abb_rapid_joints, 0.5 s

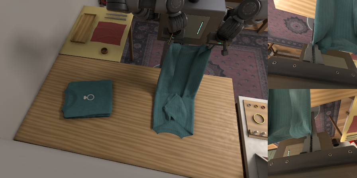R joints 131 20 -89 125 -64 59 31, 284 -94 348, -36 0 -93, 0 -100 0, 4. L joints 141 26 -103 130 -53 61 28, 283 137 348, -36 -1 -93, 1 -100 0, 5. Torso joints 687. Base. Camera 960 -161 1016, -44 -11 -89, -19 98 -3
T_ROB_R: MoveAbsJ [130.7,20.1,-88.6,125.4,-64.0,58.8,31.1], vmax, fine, tool0;
T_ROB_R: g_MoveTo 3.6;
T_ROB_L: MoveAbsJ [141.5,25.8,-103.5,129.7,-52.7,60.6,28.2], vmax, fine, tool0;
T_ROB_L: g_MoveTo 5.1;
Set_torso [686.9];
Set_base [0.0,0.0,0.0];

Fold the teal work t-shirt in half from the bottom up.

T_ROB_R: MoveAbsJ [131.1,18.1,-94.3,121.2,-68.5,51.8,21.4], vmax, fine, tool0;
T_ROB_R: g_MoveTo 0.0;
T_ROB_L: MoveAbsJ [140.7,23.4,-108.1,125.8,-57.7,53.4,19.2], vmax, fine, tool0;
T_ROB_L: g_MoveTo 6.7;
Set_base [-0.1,0.0,0.0];
